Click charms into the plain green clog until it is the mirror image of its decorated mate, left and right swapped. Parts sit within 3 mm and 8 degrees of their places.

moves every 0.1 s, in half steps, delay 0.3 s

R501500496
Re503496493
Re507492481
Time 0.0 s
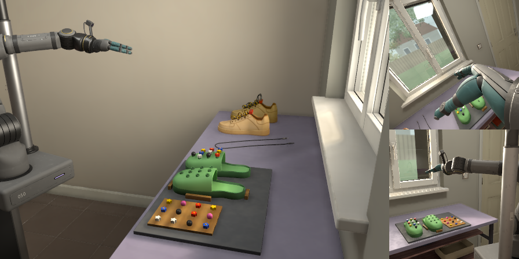C519 R437534570586528543545497411080t513490603i518589604m503590605e314536540

Re510488474
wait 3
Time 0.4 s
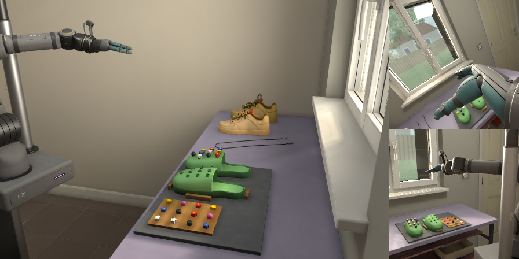C519 R437534570586528543545496411080t513490603i518589604m503590605e315536539

hold
B502498503
B509490515
B520479533
B531468551
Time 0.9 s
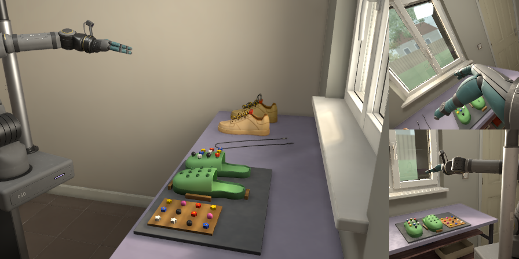C519 R437534570586528543545496411080t513490603i518589604m503590605e316535537

B537463560
R501498496 B537463560
B531469551
B521479535
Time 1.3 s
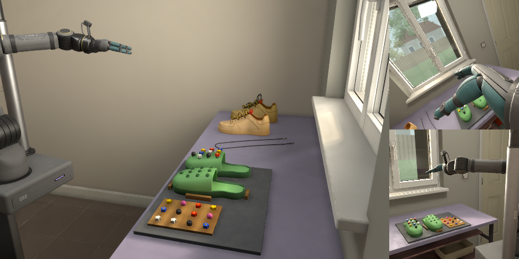C519 R436534570582528549552496415080t513490603i518589604m503590605e318535527

hold
hold
hold
hold
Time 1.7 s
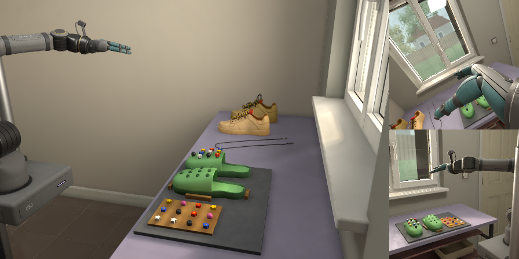C519 R435534567574528561564497423080t513490603i518589604m503590605e323535509

hold
hold
hold
hold
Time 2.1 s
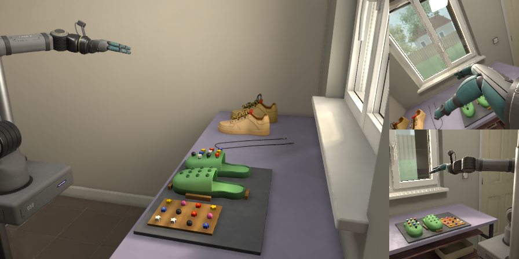C519 R434534569574528561564496423080t513490603i518589604m503590605e323535509

Rm500498500
Ri498500500m500483498
Ri496500500m500460486
Ri495500500m501452466
Rm502464461
Rm502484470
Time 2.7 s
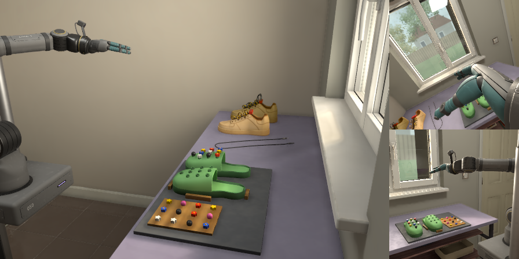C519 R434534568574528561564496423080t513490603i518589604m503585605e323535509

hold
hold
hold
R503502497
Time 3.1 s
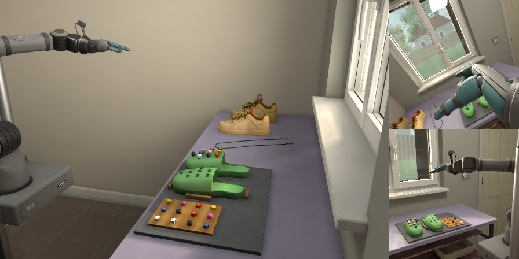C519 R434534568574528561564496423060t513490603i513587604m505537567e323535509

R511510494497500503500
R523524490491502507500
R538542485485502511500
R551560479481504516500
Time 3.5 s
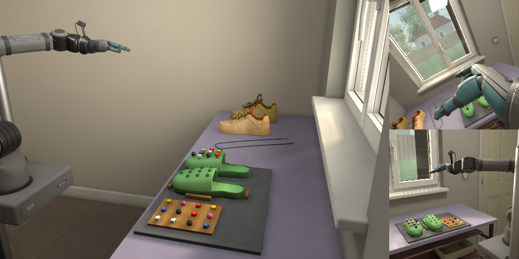C519 R434534568574528561564496423059t513490603i513587604m505536563e323535509

R562578473475502520500e566480491
R571594466470502527500
R575608461467500530500
R576620455465496534500
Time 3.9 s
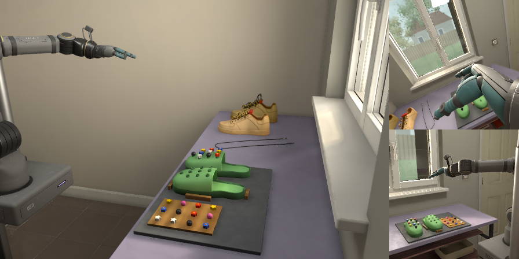C519 R440542566573539557563494423059t513490603i513587604m505536563e328533509

R572626449467494534500
R567628445468490537500
R559626442471488536500e618512439
R553620441475484535500e618522424
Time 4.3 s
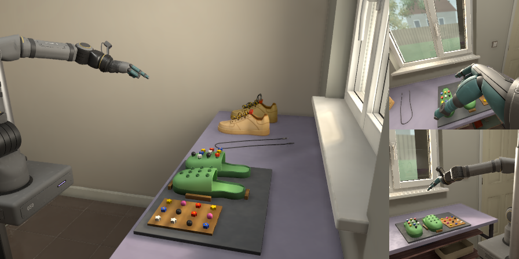C519 R453561560564561547565490425059t513490603i513587604m505536563e343530506

R547608439481482531500e615536410
R543594440487480527500e603548401
R539580438491480522500e593560395
R536564437497480518500e580570389
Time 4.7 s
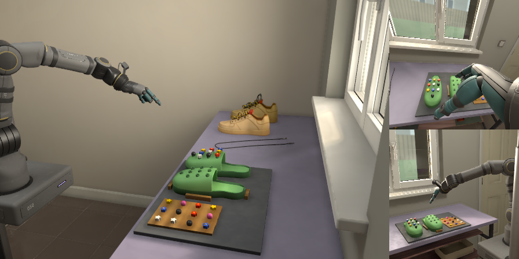C519 R462583550546580539572492431059t513490603i513587604m505536563e362531497

R534546434502482511500e565580388
R534532430506486507500e550588389
R534520425508490501500e535594395
R533510421510494497500e521596403
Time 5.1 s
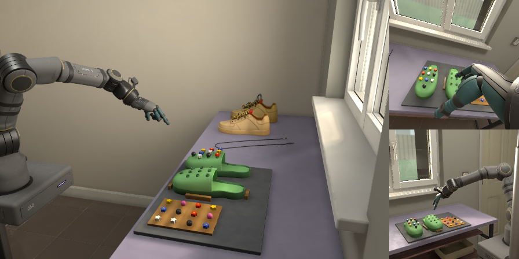C519 R468596540531587539581498441059t513490603i513587604m505536563e379540480

R532502418511498494500e509594411
R528496417511500494500e500590423
R526492418510504491500e495582436
R522492423507506492500e491574447
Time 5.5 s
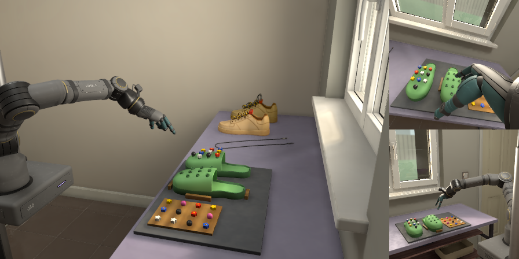C519 R474600528527585545584502446059t513490603i513587604m505536563e386555462

R517492429507506492500e487564456
R513494440505506493500e489552468
R509494454504504495500e490538477
R505496472503504497500e494524487
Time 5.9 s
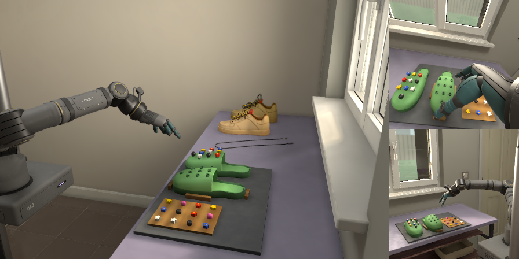C519 R478598515532581549583501444059t513490603i513587604m505536563e386569450

hold
hold
hold
R505504487500508500500t500502501i500497501
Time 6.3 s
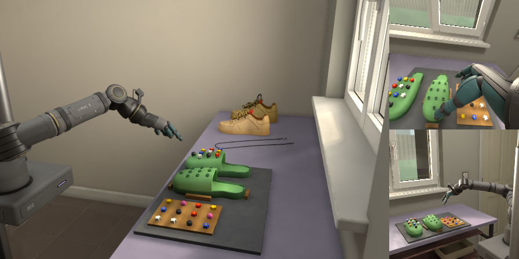C519 R480597508535579550582500442059t513490603i513587604m505536563e384577445

R511510472500518500500t500508501i500492501
R520524450498530499500t500511501i500488501
R527540436498536499500t500512501i500490500
R532554423498538499500i500494499
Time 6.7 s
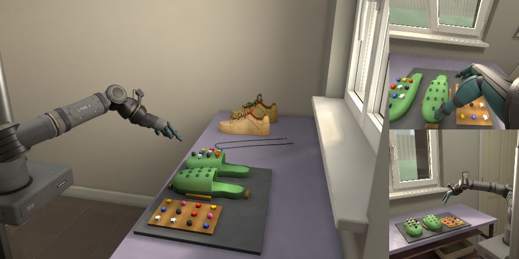C519 R481598507536579550580501440058t513490603i513586605m505536563e384577445

R535564417500538500500t500506499i500494499e507522498
R536570413500538500500t500504498i500491499e513528501
R535574415500540500500t500507499i500497500e514532501
R537574416500540500500t500509500i500495500
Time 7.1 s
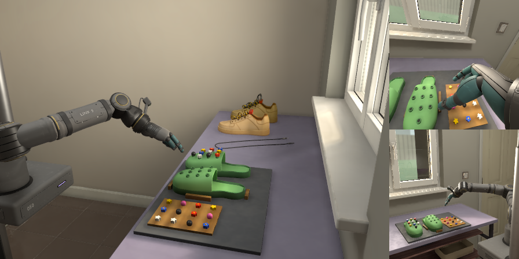C519 R486605496546579541567500426039t513503606i513574606m505536563e384577445

R535574415500540500500t500507500i501492499m500500499
R535576415498538499500t499500500i500498500
R535576417498538499500t500501500i500498500
R536578420498538499500t500501500i500503501
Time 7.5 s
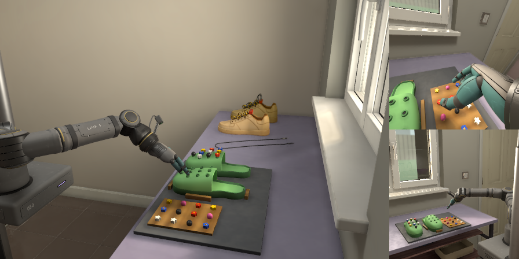C519 R492617481554579530548500412028t513511605i513567605m505536563e387582445

R534578423500540500500t500502500i500501500e535544526
R528572434500540500500m500500501
R522562449500538500500
R512544468497530501500
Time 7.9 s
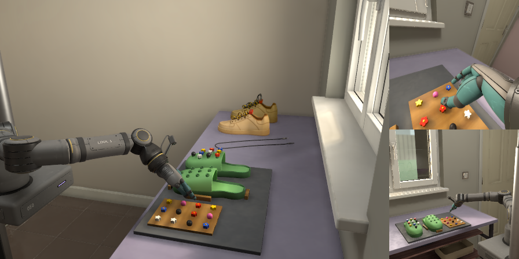C519 R499630467559579517528500404025t513512605i513565606m506536562e391587448

R508526484500520500500
R503512493
R501504496500504500500
hold
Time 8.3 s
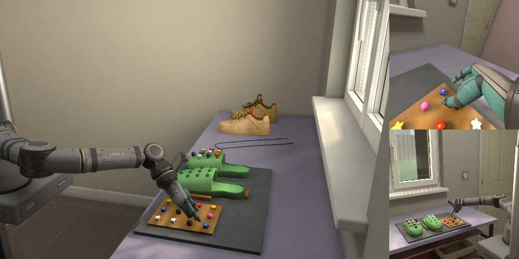C519 R502640458561579504508500400025t513513605i513565605m505536563e397593454

hold
R498498499
hold
hold
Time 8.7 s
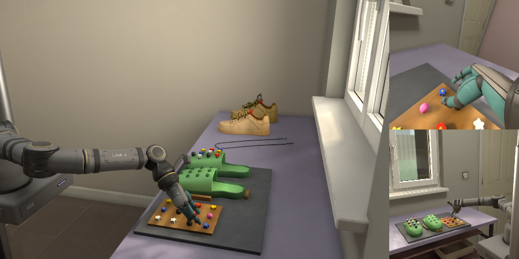C519 R503641458561579503505500400025t513513605i513565605m505536563e398594455

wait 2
R513512499t500505500i500495500
R525524497
R529534496t500505500
R523532496t500505500i500495500
R513522499t500504500i500495500
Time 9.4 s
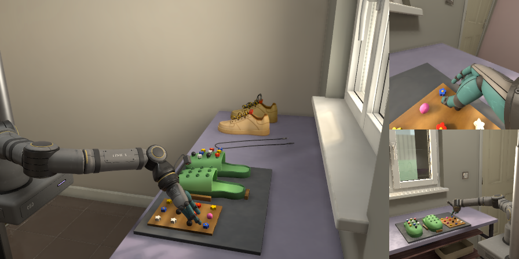C519 R503642458561579502505500400022t513515605i513563605m505536563e398594455

R505512498t500504500
Rt500505500i500495500
Rt500505500i500495500
Rt500505500i500495500
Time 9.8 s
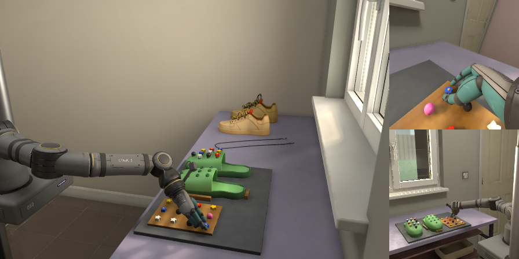C519 R507647457561580503505500400014t513520605i513557605m506536563e401597460

Rt499505500i500495500
Rt500501500i500499500
Rt500505498i501495498m500500499
Rt501506498i501494498m500500497
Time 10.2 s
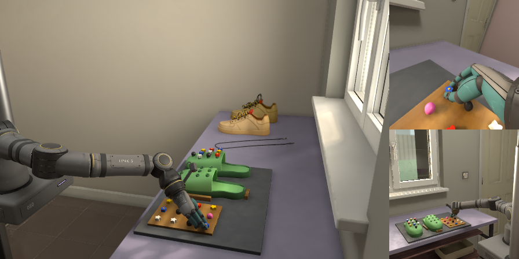C519 R507647457561579503505500400007t513525605i513552606m506536563e402597460

R500492500t501508498i501492498
R500476500m500500497
R500458511500498500500m500500497e498484495
R501442530500494500500e501482498
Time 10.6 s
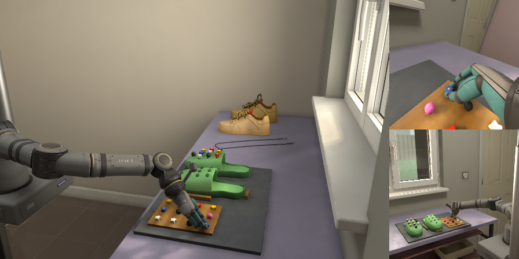C519 R507647457561579503505500400005t513526604i513551605m506536561e402597460

R505436560500492500500m500500497
R508434585500490500500t500508498
R509442602500490500500i501492498m500500497
R509448609499492502500
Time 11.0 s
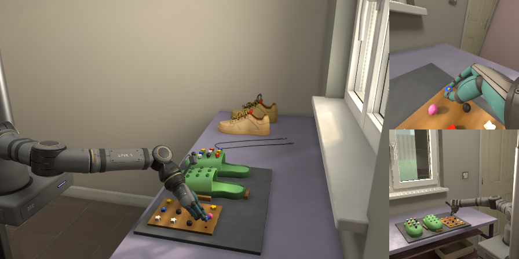C519 R508641460561579504506500400005t513526605i513551606m506536558e401595460

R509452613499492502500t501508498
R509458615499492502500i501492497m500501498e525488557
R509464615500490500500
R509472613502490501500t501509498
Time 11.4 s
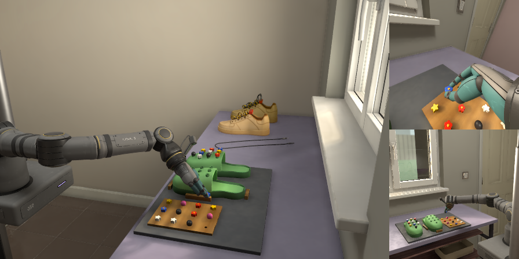C519 R509631477560580506512499401005t513526605i513551606m506537555e404590465

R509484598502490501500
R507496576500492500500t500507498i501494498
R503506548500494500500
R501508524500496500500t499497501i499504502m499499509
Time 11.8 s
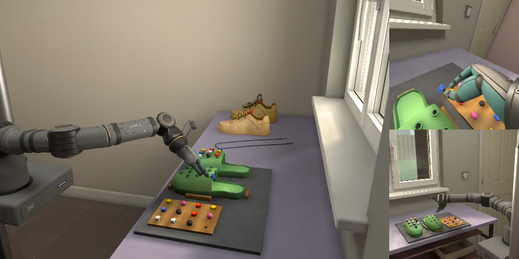C519 R510625496559580510517500401000t513531604i514546604m506537553e409588475

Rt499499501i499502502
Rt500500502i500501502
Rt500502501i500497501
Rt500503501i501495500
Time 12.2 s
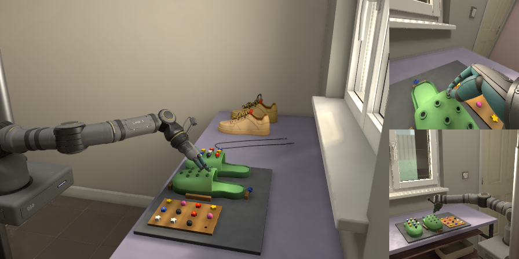C519 R511626505558580512520500402000t513533603i514546604m505536557e410588481

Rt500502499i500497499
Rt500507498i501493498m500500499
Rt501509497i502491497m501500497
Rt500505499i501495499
